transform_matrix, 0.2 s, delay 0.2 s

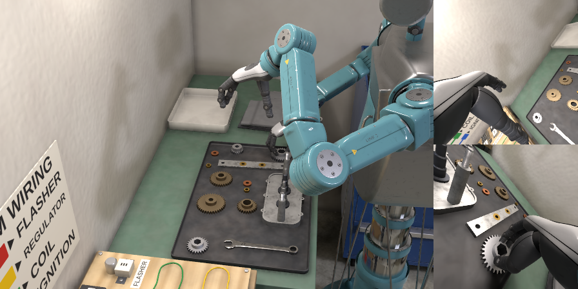R 370 -251 28, 0 0 -100, 95 31 0, 26, tips 15 25 123, 24 65 125, 6 66 124. L 435 210 463, 6 1 -100, -96 26 -5, 96, tips 15 12 123, 23 -106 124, 6 -106 125. Base. Camera 291 1300 1089, 17 -82 -56, -98 -18 -3
right matrix: -0.306 0.952 0.001 0.370 0.952 0.306 0.002 -0.251 0.002 0.001 -1.000 0.028; gripper: 0.026; thumb: 0.015 0.025 0.123; index: 0.024 0.065 0.125; middle: 0.006 0.066 0.124
left matrix: -0.258 -0.964 0.060 0.435 -0.966 0.259 0.011 0.210 -0.026 -0.055 -0.998 0.463; gripper: 0.096; thumb: 0.015 0.012 0.123; index: 0.023 -0.106 0.124; middle: 0.006 -0.106 0.125
base: 0.000 0.000 0.000

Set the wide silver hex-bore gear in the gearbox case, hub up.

right matrix: -0.305 0.952 0.001 0.370 0.952 0.305 0.001 -0.250 0.001 0.001 -1.000 0.043; gripper: 0.011; thumb: 0.017 0.048 0.117; index: 0.022 0.054 0.122; middle: 0.006 0.056 0.120
left matrix: -0.258 -0.964 0.060 0.436 -0.966 0.259 0.011 0.210 -0.026 -0.055 -0.998 0.463
